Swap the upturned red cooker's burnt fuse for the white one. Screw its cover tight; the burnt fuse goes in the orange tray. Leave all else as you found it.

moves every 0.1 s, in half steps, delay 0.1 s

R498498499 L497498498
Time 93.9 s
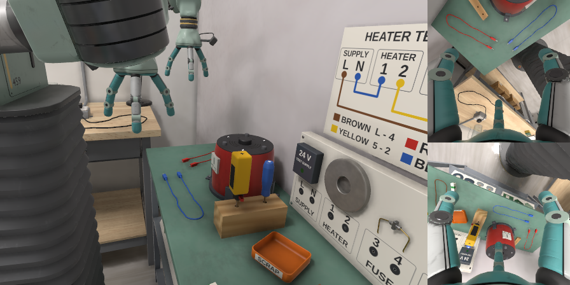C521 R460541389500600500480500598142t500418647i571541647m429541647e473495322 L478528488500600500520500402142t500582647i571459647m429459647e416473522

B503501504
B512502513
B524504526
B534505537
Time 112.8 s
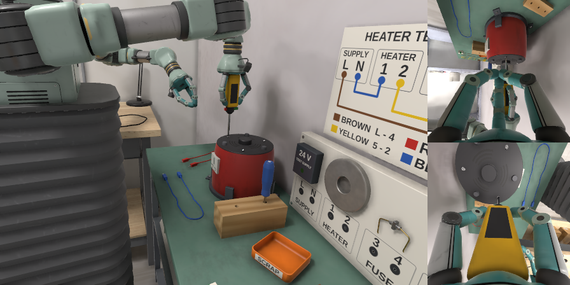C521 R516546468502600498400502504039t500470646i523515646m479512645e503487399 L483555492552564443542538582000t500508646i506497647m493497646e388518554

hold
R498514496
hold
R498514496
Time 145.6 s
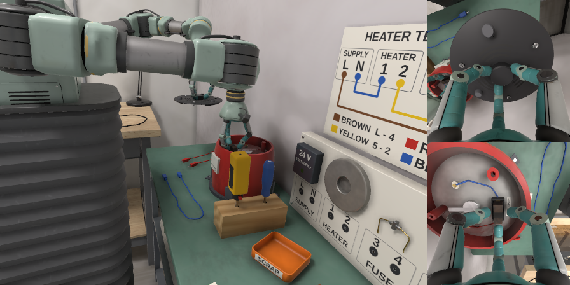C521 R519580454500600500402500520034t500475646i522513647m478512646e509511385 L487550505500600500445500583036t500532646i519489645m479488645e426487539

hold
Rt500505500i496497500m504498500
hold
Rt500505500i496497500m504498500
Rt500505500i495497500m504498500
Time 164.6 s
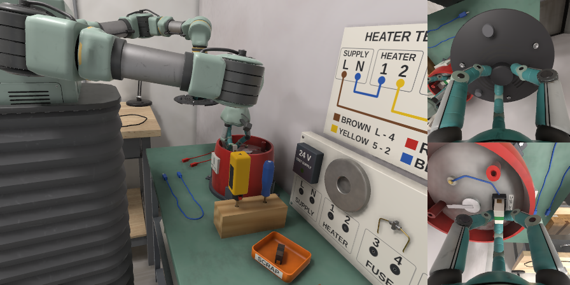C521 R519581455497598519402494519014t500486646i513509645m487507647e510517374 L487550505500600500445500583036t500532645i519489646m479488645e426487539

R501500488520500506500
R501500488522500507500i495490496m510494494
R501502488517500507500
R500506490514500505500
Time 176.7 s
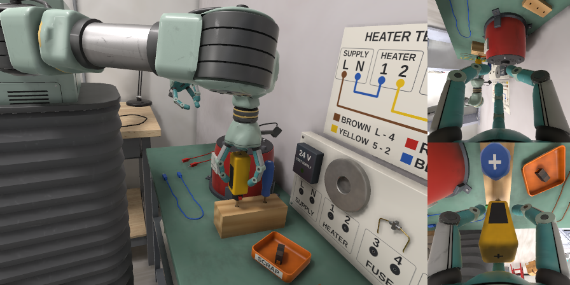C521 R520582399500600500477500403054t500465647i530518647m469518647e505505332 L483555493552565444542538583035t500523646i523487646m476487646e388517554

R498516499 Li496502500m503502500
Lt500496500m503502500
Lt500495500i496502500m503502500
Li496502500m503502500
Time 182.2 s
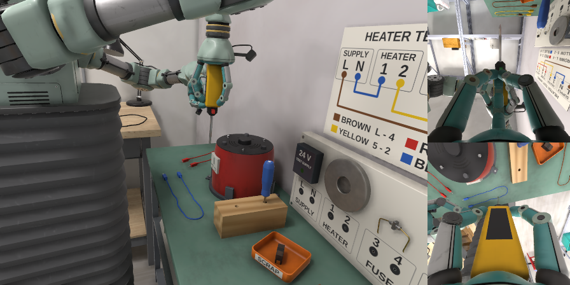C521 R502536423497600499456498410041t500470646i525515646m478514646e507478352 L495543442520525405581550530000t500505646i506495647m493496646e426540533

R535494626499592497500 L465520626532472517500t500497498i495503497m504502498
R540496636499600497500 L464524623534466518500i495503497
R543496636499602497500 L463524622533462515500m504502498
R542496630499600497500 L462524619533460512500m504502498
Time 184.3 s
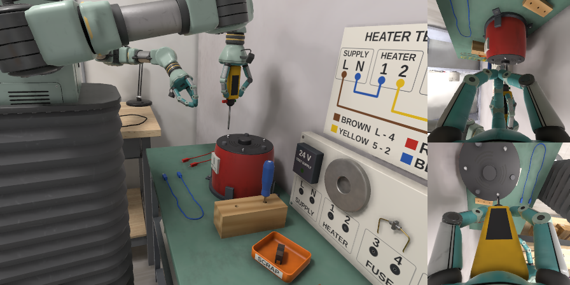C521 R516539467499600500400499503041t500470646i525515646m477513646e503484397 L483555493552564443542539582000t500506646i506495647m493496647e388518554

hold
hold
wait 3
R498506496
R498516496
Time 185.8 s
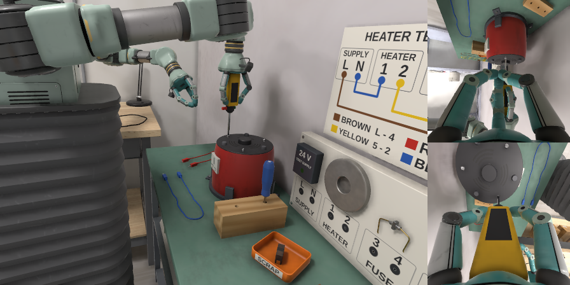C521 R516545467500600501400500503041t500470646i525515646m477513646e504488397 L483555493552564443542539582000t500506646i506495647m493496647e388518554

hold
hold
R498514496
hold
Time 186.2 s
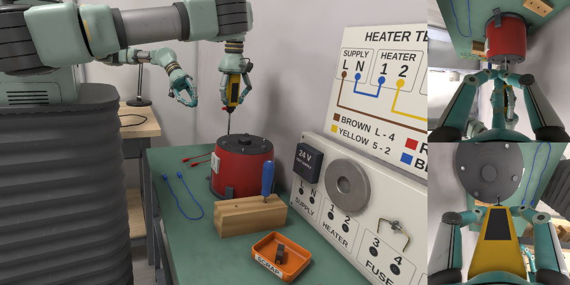C521 R516545467500600501400500503041t500470646i525514646m477513645e504488397 L483555493552564443542539582000t500506646i506495647m493496647e388518554

hold
hold
R498514496t501531485m528482482
hold
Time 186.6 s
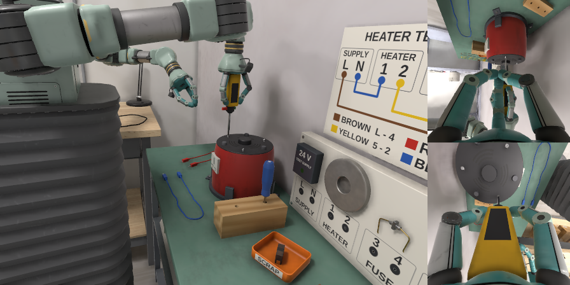C521 R516545467500600501400500503041t500470646i525514646m477512645e504488397 L483555493552564443542539582000t500506646i506495647m493496647e388518554

Lt500497498
hold
hold
R498514496
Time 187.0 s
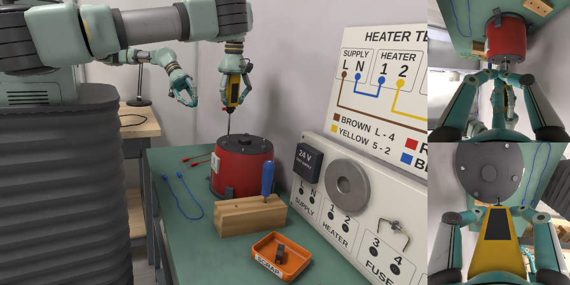C521 R516545467500600501400500503041t500470646i525514646m477513645e504488397 L483555493552564443542539582000t500507646i506495647m493496647e388518554

hold
hold
hold
Rt501531485m528482483
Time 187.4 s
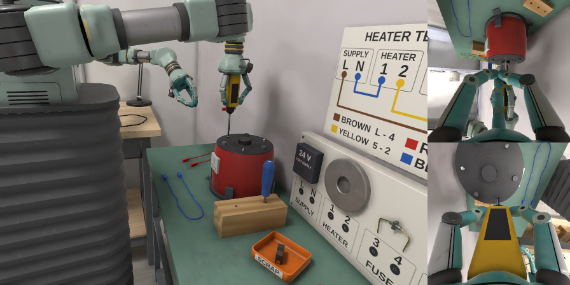C521 R516546467500600501400500503041t500470646i525514646m477513645e504488397 L483555493552564443542539582000t500507646i506495647m493496647e388518554

hold
hold
hold
R498512496
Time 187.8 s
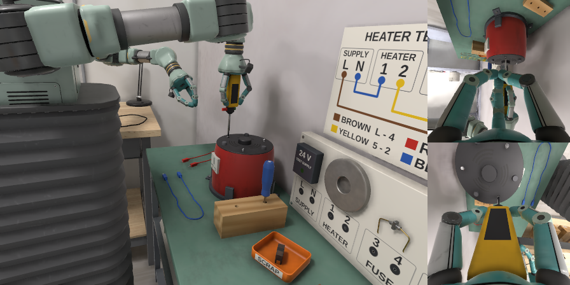C521 R516546467500600501400500503041t500470646i525514646m477513645e504488397 L483555493552564443542539582000t500507646i506495647m493496647e388518554

hold
Lm504503498
R498512496t501531485m527482484
hold
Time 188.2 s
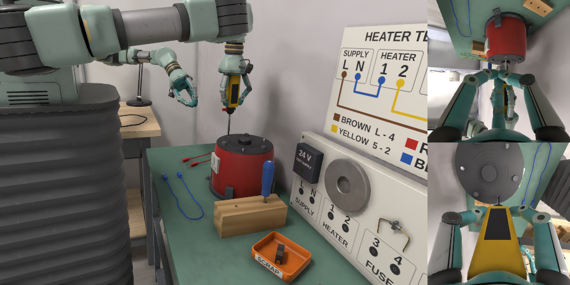C521 R516546467500600501400500503041t500470646i526514646m478513645e504488397 L483555493552564443542539582000t500507646i506495647m493496647e388518554

R497512493t501531485i463477475m523479484
Rt501531485i459480475m518475485 Lm505502498
Rt501531486i457482475m515474486
Rt501531485i457483474m515473485
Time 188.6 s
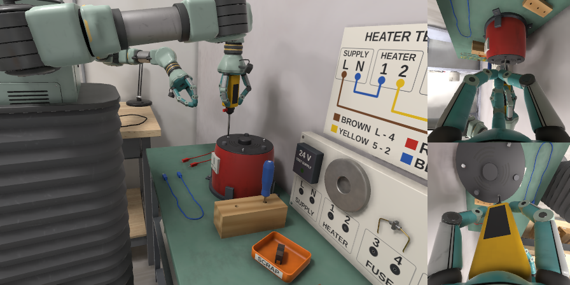C521 R516546468501600501400501501042t500470646i532509646m485517644e504488397 L483555493552564443542539582000t500507646i506495647m493496647e388518554

Rt502531485m515472485
Rt502531485i456484474m514472485
Rt502531485m514471485
Rt502531485i456485474m513471485
Rt502531485m513470485
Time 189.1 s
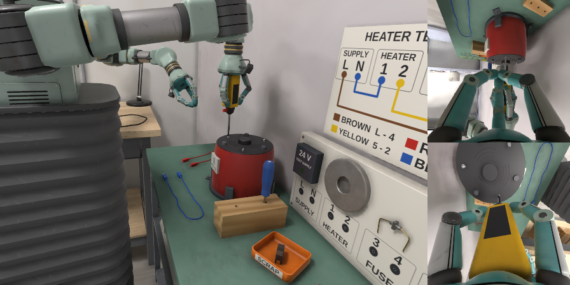C521 R516546468501600501400501501041t500470646i532510646m485516644e504488397 L483555493552564443542539582000t500507646i506495647m493496647e388518554

Rt502531485i455485473
Rt502531485i454485473m513469485
Rt502531485m513468485
R499504494499496502500t502531485i454486472
R499498494499482502500t502531485i453486472m512467484
R499494494499470502500t502531485
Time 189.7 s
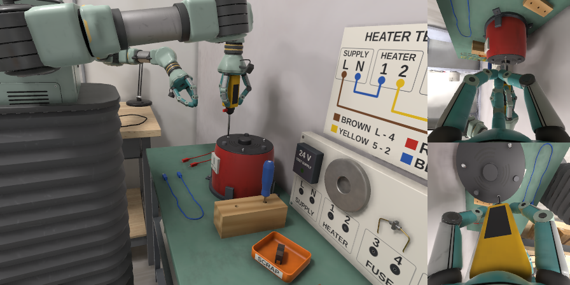C521 R516546467500600501400500497041t500470646i530511646m483515645e504488396 L483555493552564443542539582000t500507646i506495647m493496647e388518554

R501490496499466502500t502531485m515468483
R499488497499466502500t502531485
R498488499500466500500t502531485i460482473m521471482
R498488499500470500500t502531485i463480473m523474482
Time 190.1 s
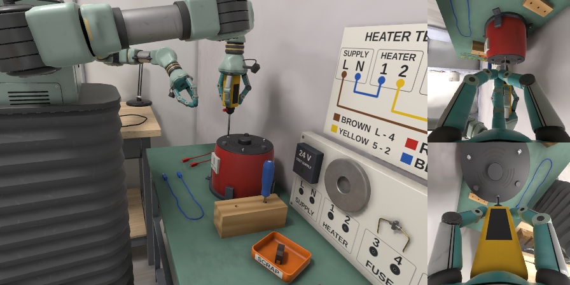C521 R516546467499600501404499473040t500470646i520517645m475510646e504487396 L483555493552564443542539582000t500507646i506495647m493496647e388518554

R497488498500474500500t502532484i468478475m526477482
R497488498500484500500t502533484i471476476m528479482
Rt502533483i473475476m530481482
Rt501533484i474473477m531483482
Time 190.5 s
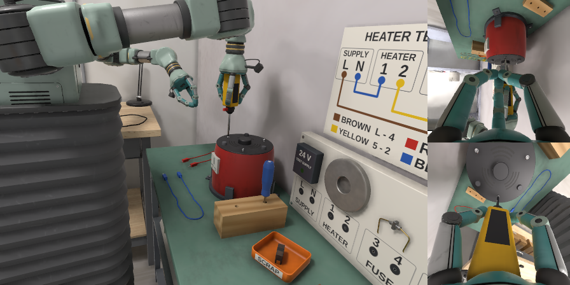C521 R516546467499600500409499458041t500470646i514519644m470506647e504486397 L483555493552564443542539582000t500507646i506495647m493496647e388518554

Rt501533484i475472477m532484482
Rt501533484m532485482
Rt501532484i476471477m532486482
Rt501533484i476470477
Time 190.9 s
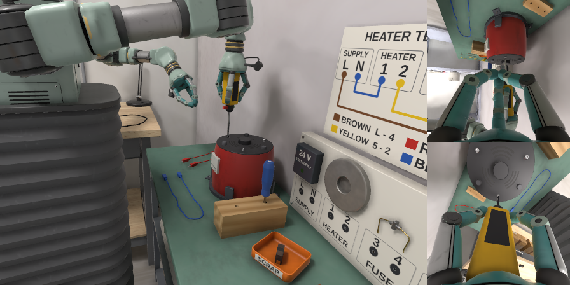C521 R516544467499600500409499458040t500470646i515519644m470507647e503485397 L483555493552564444542539582000t500507646i506495647m493496647e388518554

R501500496t501533484i477469477m533487483
R501502496t501532484
Rt501532484i477468476m533488482
Rt501532484i478467476
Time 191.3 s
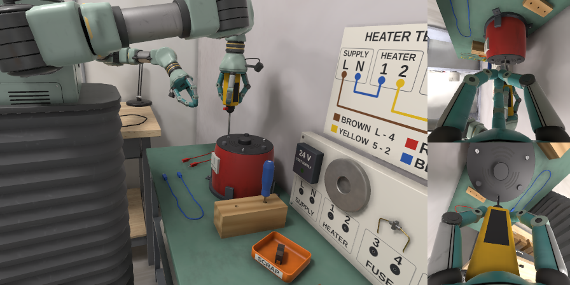C521 R516545467499600500409499459040t500469646i516518644m471507647e503486397 L483555493552564443542539582000t500507646i506495647m493496647e388518554

Rm533489482
Ri477467477m532488483
hold
R499490497
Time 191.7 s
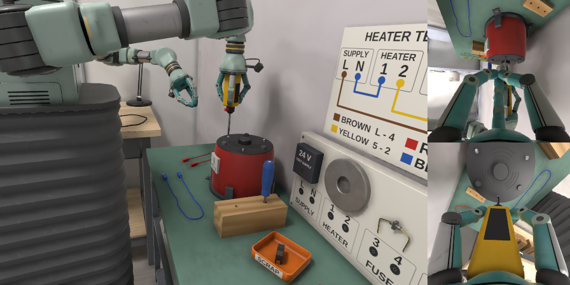C521 R516545467499600500409499459040t500469646i522515645m476511646e504486397 L483555493552564443542539582000t500507646i506495647m493496647e388518554

R501476496501502498500m527486484
R514462493501508498500
R550460483502524497500i471469475m525485485
R588468473502540497500
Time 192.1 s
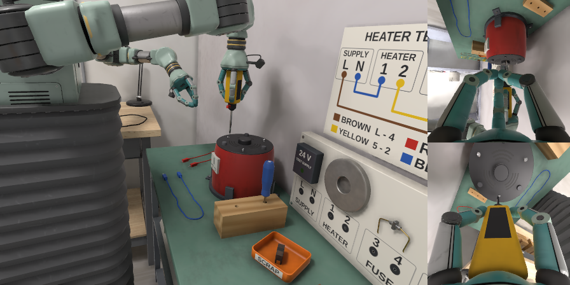C521 R518541467499600501408500462040t500469646i524514646m478512645e503484397 L483555493552564443542539582000t500507646i506495647m493496647e388518554

R615472467505552496500
R616476465505554496500
R598482470505546496500
R569490477503534495500
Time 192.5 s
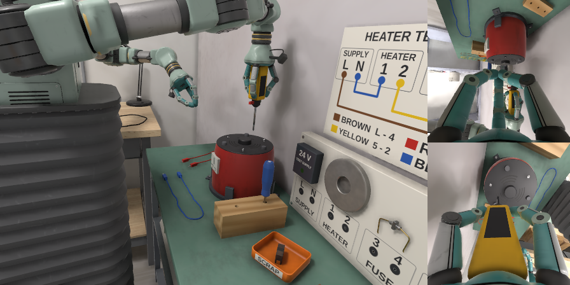C521 R539537462502600503400502492040t500469646i524514646m478512645e503483397 L483555493552564444542539582000t500507646i506495647m493496647e388518554

R533500486m524485486
R510506492
R499510494
R497508493
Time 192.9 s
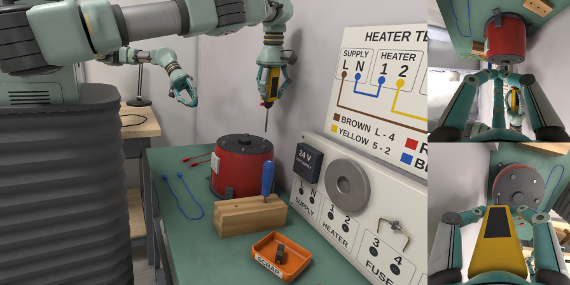C521 R546538460504600504400504503040t500469646i524514646m478512645e502484400 L483555493552564443542539582000t500507646i506495647m493496647e388518554

R496504495
R496500495500502500500t501533484i471469475m523485487
R495496497
hold
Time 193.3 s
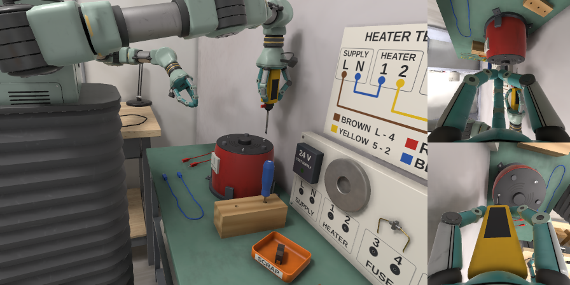C521 R546539460504600504400504504040t500469646i524513646m479512645e502485399 L483555493552564443542539582000t500507646i506495647m493496647e388518554

hold
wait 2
R495494494
R493494493
Rt501533484m522485487
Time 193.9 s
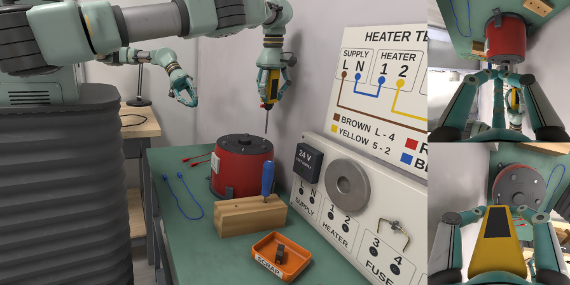C521 R546539460504600504400504504040t500469646i524513646m479512646e502485400 L483555493552564443542539582000t500507646i506495647m493496647e388518554

hold
hold
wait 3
R495506497t501533484m521484488
R494516498
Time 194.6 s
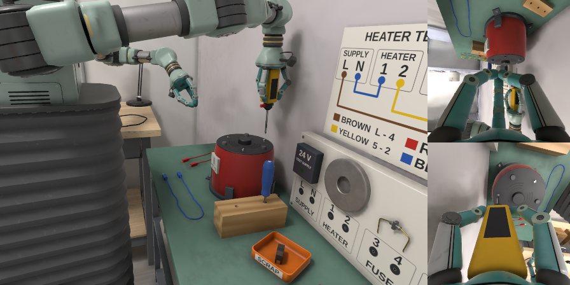C521 R546539460504600504400504504040t500469646i524513646m479512646e503485399 L483555493552564443542539582000t500507646i506495647m493496647e388518554

R494522501 Li495503497
R496522499498498499500
R496518499
R495516497500500500500
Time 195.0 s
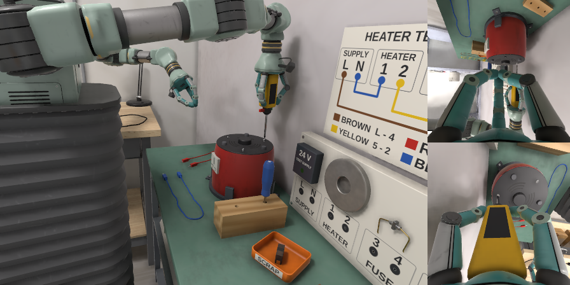C521 R545544460504600503400504504040t500469646i524513646m478511646e503487399 L483555493552564443542539582000t500507646i506496647m493496647e388518554

R496512495
R497514493
R496516495
R498516496
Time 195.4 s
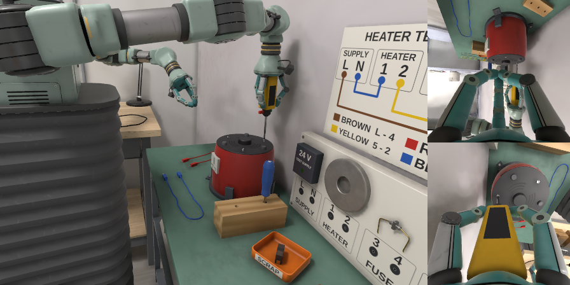C521 R545545460504600503400504504040t500469646i524513646m478511646e503488399 L483555492552564444542539582000t500507646i506496647m493496647e388518554

R499516497499500502500
hold
hold
hold
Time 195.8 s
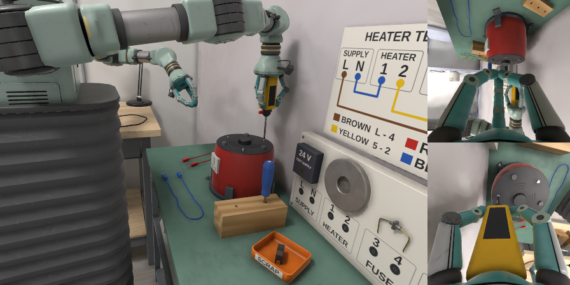C521 R545545461504600503400504504040t500469646i524513645m478511646e503489400 L483555493552564443542539582000t500507646i506496647m493496647e388518554

hold
hold
R499516494t501533484i471470476m520484488
hold
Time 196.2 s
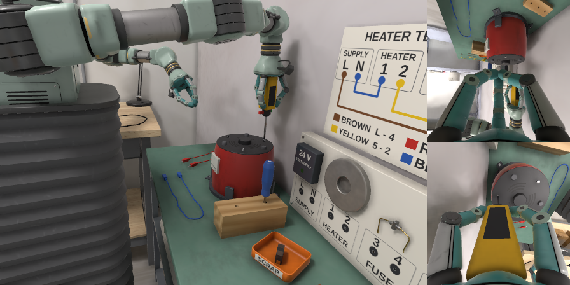C521 R545545460504600503400504504040t500469646i524513645m478511646e503489400 L483555493552564443542539582000t500507646i506496647m493496647e388518554

hold
R498516496
hold
hold
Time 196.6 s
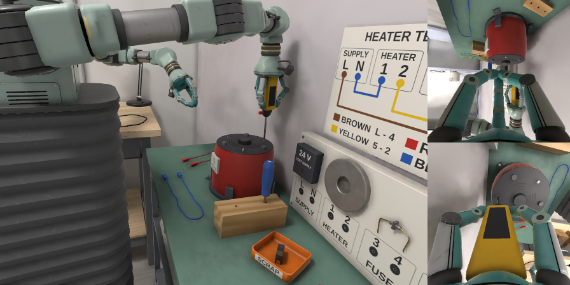C521 R545545460504600503400504504040t500468646i524513645m478511646e503489400 L483555493552564443542539582000t500507646i506496647m493496647e388518554

hold
hold
hold
R496514495
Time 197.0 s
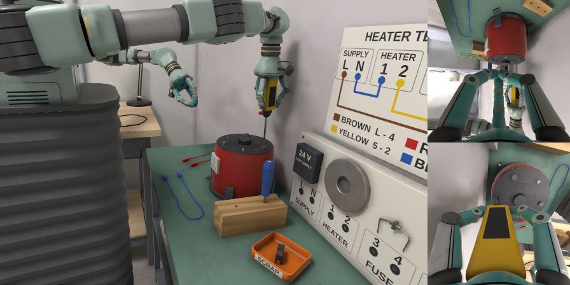C521 R545545460504600503400504504040t500468646i524513645m478511646e503489400 L483555493552564443542539582000t500507646i506496647m493496647e388518554

hold
Rt501534483m519485488
hold
R498514496
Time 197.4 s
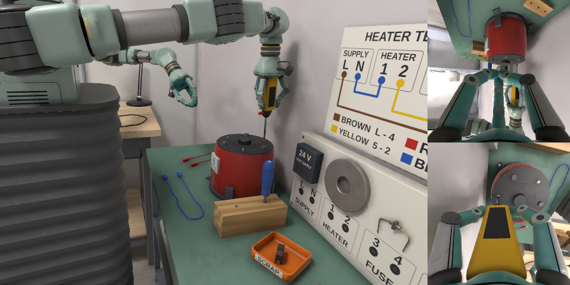C521 R545546460504600503400504504040t500468646i524513645m478511646e503489400 L483555493552564443542539582000t500507646i506496647m493496647e388518554

hold
R498514496 Li495502498
hold
hold
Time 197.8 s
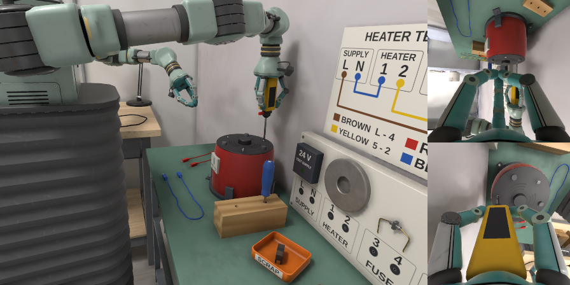C521 R545546460504600503400504504040t500468646i524513645m478511645e503489400 L483555493552564443542539582000t500507646i506495647m493496647e388518554

hold
hold
hold
Rt501534483i469472476m517483489
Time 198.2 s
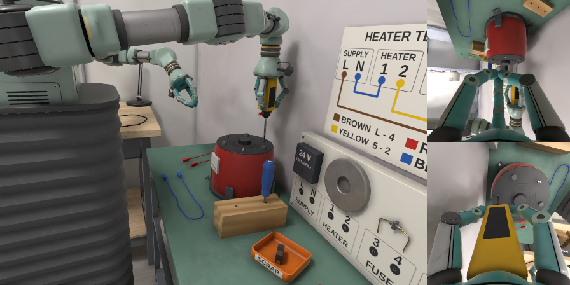C521 R545546461505600503400504503040t500469646i527511646m481513645e503489400 L483555493552564443542539582000t500507646i506495647m493496647e388518554

Rt501533483i465475476m512479490
Rt501533484i460478476m508478491
Rt502533484i460479476
Rt502532484m508477491
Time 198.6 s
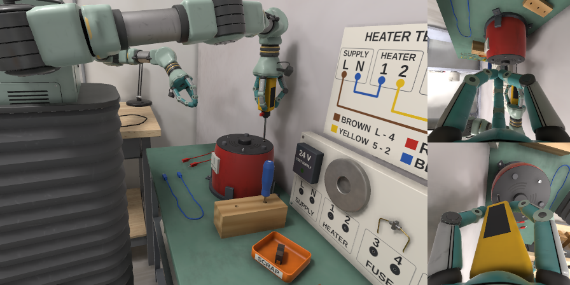C521 R545546461505600503400505502041t500470646i533509646m485514644e503489400 L483555493552564443542539582000t500507646i506495647m493496647e388518554

Rt502532484i460479476m508476491
Rt502532484i459480475m508476490
Rt502532484m508475490
R500510490499504502500t502532484
R500504490499492502500t502532484i459480475m508474489
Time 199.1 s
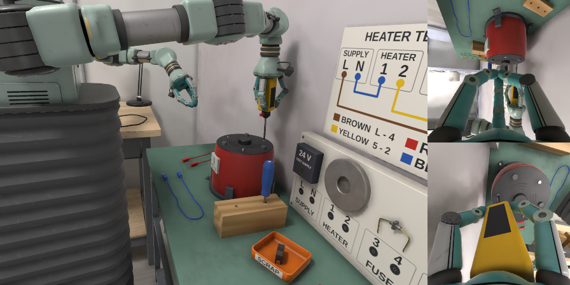C521 R545546461505600503400504501041t500470646i532509646m485514644e503489399 L483555493552564443542539582000t500507646i506495647m493496647e388518554

R498498492497480501500t502532484i459481475
R500494493497470501500t502532484i459480475m508474489 Li495503497
R499490494498464499500t502532484i459478473m510475489
R499488494498462499500t502532484
